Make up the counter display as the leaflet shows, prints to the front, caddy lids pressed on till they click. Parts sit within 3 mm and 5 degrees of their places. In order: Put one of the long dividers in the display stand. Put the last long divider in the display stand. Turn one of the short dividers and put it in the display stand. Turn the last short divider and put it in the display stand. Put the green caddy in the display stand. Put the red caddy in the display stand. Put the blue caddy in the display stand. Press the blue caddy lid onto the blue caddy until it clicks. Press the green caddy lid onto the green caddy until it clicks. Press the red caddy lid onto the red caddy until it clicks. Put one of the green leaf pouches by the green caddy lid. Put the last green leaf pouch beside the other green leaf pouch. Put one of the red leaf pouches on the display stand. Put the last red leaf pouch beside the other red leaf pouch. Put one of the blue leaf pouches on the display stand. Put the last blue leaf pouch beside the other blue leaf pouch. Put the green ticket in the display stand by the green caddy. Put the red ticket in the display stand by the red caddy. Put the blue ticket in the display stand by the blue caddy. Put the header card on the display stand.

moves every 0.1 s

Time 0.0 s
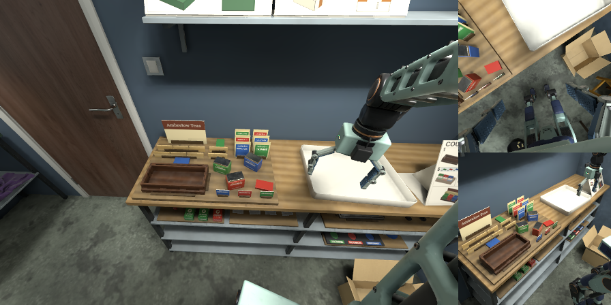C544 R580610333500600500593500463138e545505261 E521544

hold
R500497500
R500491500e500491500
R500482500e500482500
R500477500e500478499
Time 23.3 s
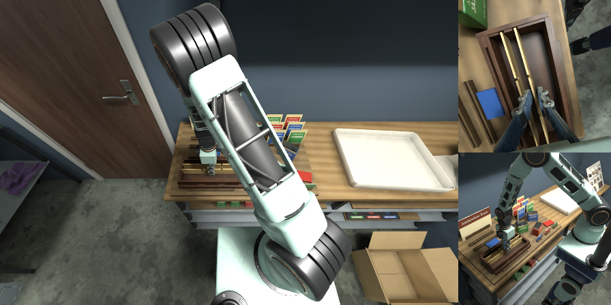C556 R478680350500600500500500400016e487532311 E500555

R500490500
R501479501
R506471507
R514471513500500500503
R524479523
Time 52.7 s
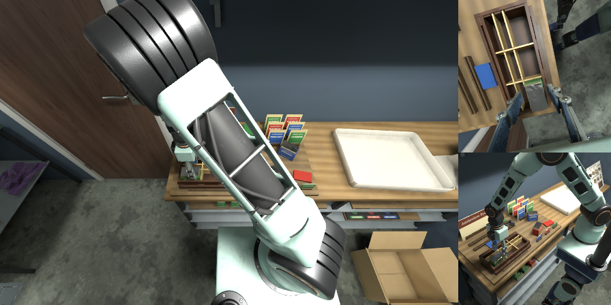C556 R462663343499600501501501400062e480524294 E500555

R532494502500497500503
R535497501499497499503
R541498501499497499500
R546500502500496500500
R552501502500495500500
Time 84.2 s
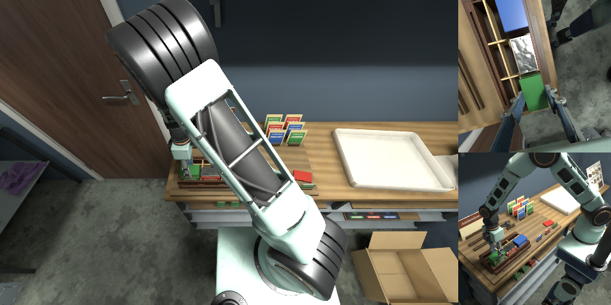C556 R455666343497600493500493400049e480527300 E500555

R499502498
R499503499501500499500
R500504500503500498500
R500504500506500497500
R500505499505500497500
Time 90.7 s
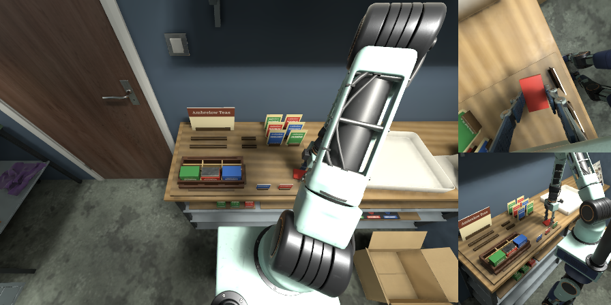C556 R584682346500600501478501403049e559532322 E500555

R473483499499498500500
R468486499499498500500
R465487499499498501500
R460487499499498501500
R454487499498497501500
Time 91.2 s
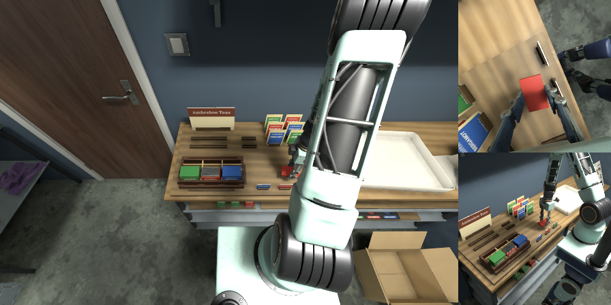C556 R566674345499600500481500402049e544523318 E500555

R449487499498497501500
R448486499499497501500
R446486499499497501500
R446486499499497501500
R447486498498497501500
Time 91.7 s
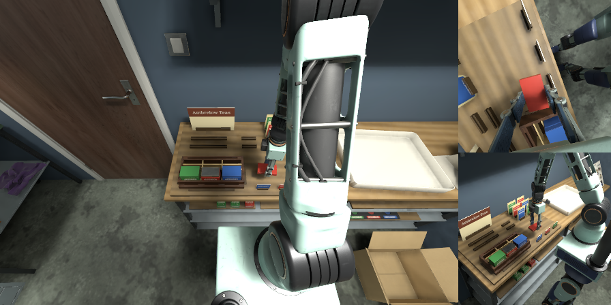C556 R537666345499600498487497401049e524517312 E500555

R447486499499497501500
R446486499499497502500
R445486499499497502500
R446487499499497501500
R447489499499497501500
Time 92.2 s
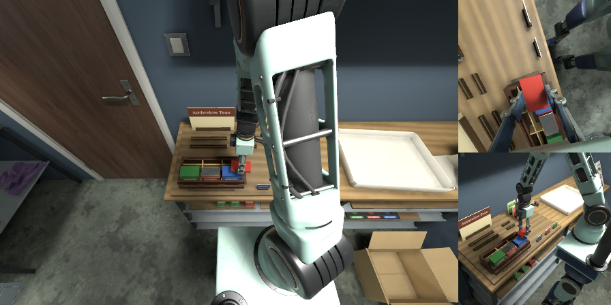C556 R508658344497600496493495400049e508514302 E500555

R448491499499497502500
R451496499499497502500
R454503499499497501500
R458511499499497501500
R472518499
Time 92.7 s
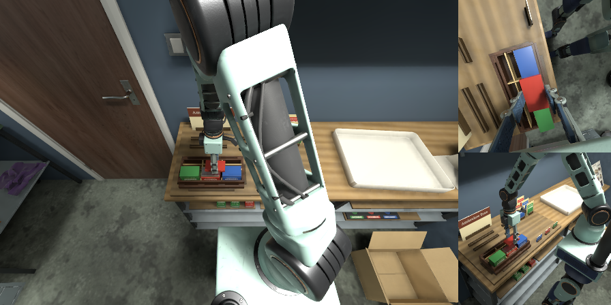C556 R484657344496600493498493400049e496517300 E500555

R486521499
R495514500
hold
R500500500
hold
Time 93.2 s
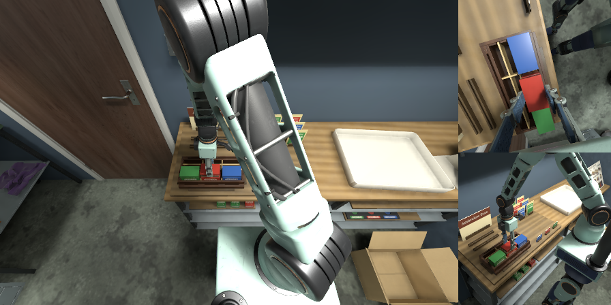C556 R478664344496600493499493400049e493521303 E500555

hold
R501501500
R501503500
R500505500
R500505500
R499503499
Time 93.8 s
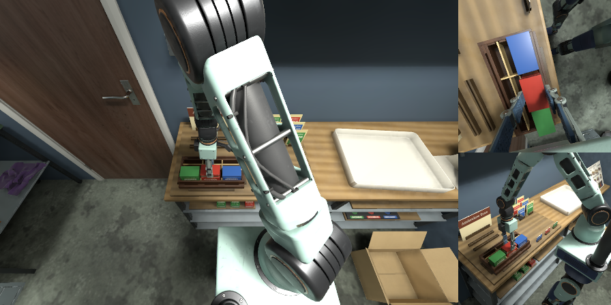C556 R478666343496600493499493400049e493522304 E500555

R498501498
R499502498
R500503500
R501504500503500498500
R501504500506500497500
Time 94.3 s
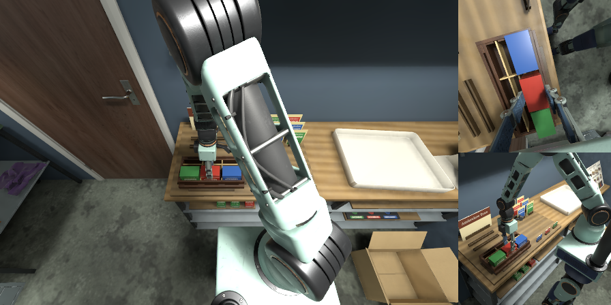C556 R477667343497600495499495400049e492522303 E500555

R501504499505499497500
R501505499503499498500
R500506500
R500508500
R500509500
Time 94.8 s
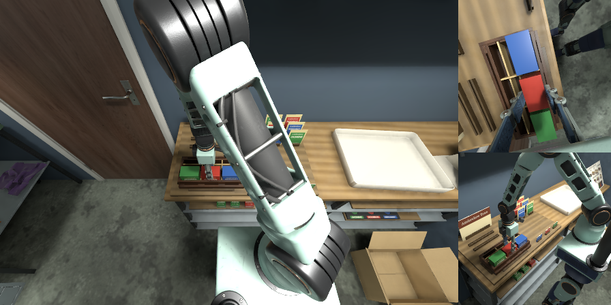C556 R477669343499600500499500400049e489522302 E500555

hold
hold
hold
R500503500
R500501500500500500513
R500500500
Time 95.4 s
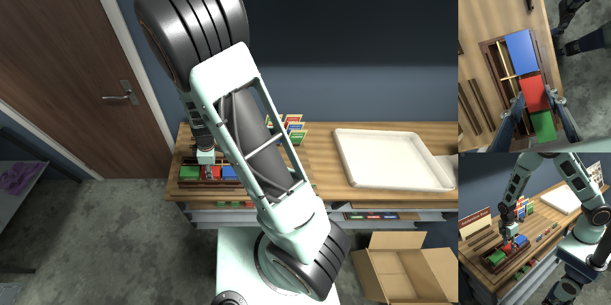C556 R478669343499600500499500400050e489522302 E500555

hold
hold
hold
hold
R503490501
R507481503
